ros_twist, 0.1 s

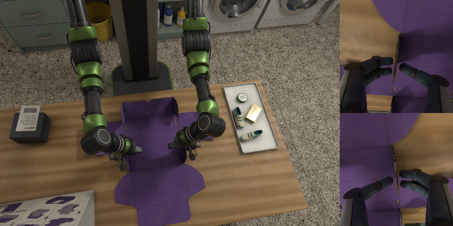R 701 -117 43, -1 0 -100, 0 -100 0, 12, tips 0 -15 129, 12 14 131, -12 14 130. L 703 119 43, 0 0 -100, 0 -100 0, 12, tips 0 14 129, 12 -14 131, -12 -15 130. Base. Camera 973 -38 1010, -41 12 -91, 16 98 6

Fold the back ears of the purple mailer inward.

right_twist: {linear: {x: 0.000, y: 0.000, z: 0.000}, angular: {x: 0.00, y: 0.00, z: 0.00}}
right_gripper: {position: 0.003}
right_thumb: {thumb_x: 0.000, thumb_y: 0.015, thumb_z: 0.000}
right_index: {index_x: 0.000, index_y: -0.014, index_z: 0.000}
right_middle: {middle_x: 0.000, middle_y: -0.020, middle_z: 0.000}
left_twist: {linear: {x: -0.003, y: -0.004, z: 0.001}, angular: {x: 0.00, y: 0.00, z: 0.00}}
left_gripper: {position: 0.004}
left_thumb: {thumb_x: 0.000, thumb_y: -0.015, thumb_z: 0.000}
left_index: {index_x: 0.000, index_y: 0.014, index_z: 0.000}
left_middle: {middle_x: 0.000, middle_y: 0.012, middle_z: 0.000}
cmd_vel: {linear: {x: 0.000, y: 0.000}, angular: {z: 0.00}}
